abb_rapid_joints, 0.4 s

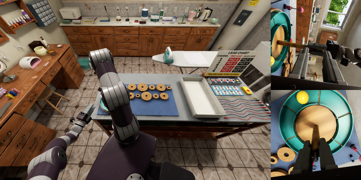R joints 44 27 28 91 0 33 40, 349 -468 176, 0 0 -100, 99 11 0, 19. L joints -37 49 66 36 -54 -71 -66, 405 -283 192, 6 -100 0, 1 0 100, 31. Torso joints 804. Base. Head -69 52. Camera -32 -73 853, 22 -57 -79, -93 -36 0
T_ROB_R: MoveAbsJ [43.9,27.4,28.4,91.1,-0.2,33.3,39.8], vmax, fine, tool0;
T_ROB_R: g_MoveTo 18.9;
T_ROB_L: MoveAbsJ [-36.8,49.1,65.7,35.7,-53.6,-71.3,-66.1], vmax, fine, tool0;
T_ROB_L: g_MoveTo 31.0;
Set_torso [804.0];
Set_base [0.0,0.0,0.0];
Set_head [-69.2,52.0];

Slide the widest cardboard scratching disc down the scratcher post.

T_ROB_R: MoveAbsJ [43.9,27.3,28.5,91.2,-0.1,33.3,39.8], vmax, fine, tool0;
T_ROB_R: g_MoveTo 33.9;
T_ROB_L: MoveAbsJ [-36.9,49.0,65.8,35.7,-53.6,-71.3,-66.2], vmax, fine, tool0;
Set_head [-69.0,52.1];
